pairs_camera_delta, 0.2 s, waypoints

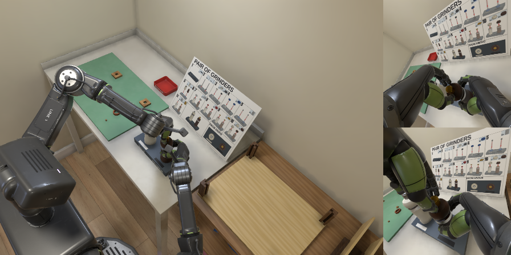R -100 89 1213, -65 -5 76, 65 -56 52, 41, tips 15 17 124, 24 73 125, 6 73 124, -10 43 56, -22 42 51. L -102 39 1161, -6 62 78, -22 75 -62, 28, tips 15 -25 124, 23 -68 125, 7 -69 125, -10 -40 66, -21 -39 59. Base. Camera 1113, 7 -63 -78

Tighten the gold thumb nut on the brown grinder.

R: position x=+0 y=+0 z=+0 grip=-15 thumb thumb_x=+3 thumb_y=+32 thumb_z=-9 index index_x=-2 index_y=-14 index_z=-3 middle middle_x=+0 middle_y=-15 middle_z=-5 ring ring_x=+0 ring_y=-1 ring_z=+0 little little_x=+1 little_y=-1 little_z=+1 | L: position x=+1 y=+1 z=-1 rotation rx=+2.0 ry=-17.6 rz=-21.7 grip=+1 thumb thumb_x=+0 thumb_y=+0 thumb_z=+0 index index_x=+0 index_y=-1 index_z=+1 middle middle_x=+0 middle_y=+0 middle_z=+0 little little_x=+0 little_y=+0 little_z=+0 | base forward=+0 left=+0 turn_left=+0.0
